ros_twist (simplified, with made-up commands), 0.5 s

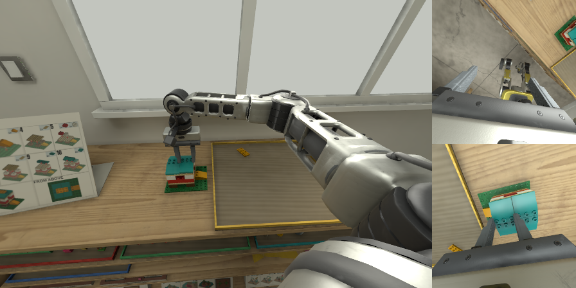R 505 -174 113, 0 0 -100, 48 88 0, 40. L 338 221 397, 0 0 -100, 0 -100 0, 110. Base. Head -33 35. Camera 114 -48 456, 69 -45 -57, -54 -84 0

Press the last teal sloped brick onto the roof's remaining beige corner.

right_twist: {linear: {x: -0.006, y: -0.001, z: 0.000}, angular: {x: 0.00, y: 0.00, z: 0.00}}
right_gripper: {position: 0.030}
left_twist: {linear: {x: 0.000, y: 0.000, z: 0.000}, angular: {x: 0.00, y: 0.00, z: 0.00}}
left_gripper: {position: 0.110}
cmd_vel: {linear: {x: 0.000, y: 0.000}, angular: {z: 0.000}}
head: {pan: 0.00, tilt: 0.00}
